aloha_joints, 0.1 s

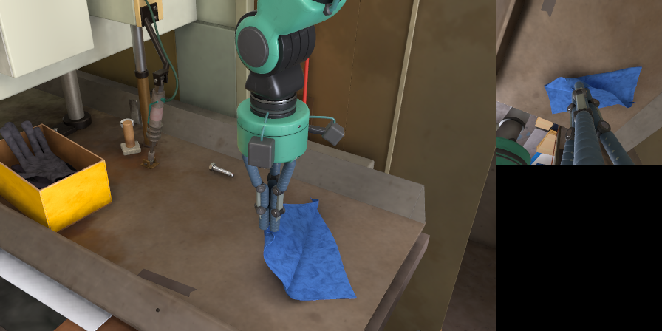R joints 55 2 50 94 0 33 -87, 361 -468 95, 0 0 -100, 53 -85 0, 4. Torso joints 280. Camera 527 153 610, -17 -82 -54, -98 21 0
[0.956, 0.038, 0.877, 1.644, 0.001, 0.584, -1.513, 0.03, 0.280]

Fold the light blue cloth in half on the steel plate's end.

[0.956, 0.038, 0.877, 1.645, 0.001, 0.584, -1.512, 0.00, 0.280]
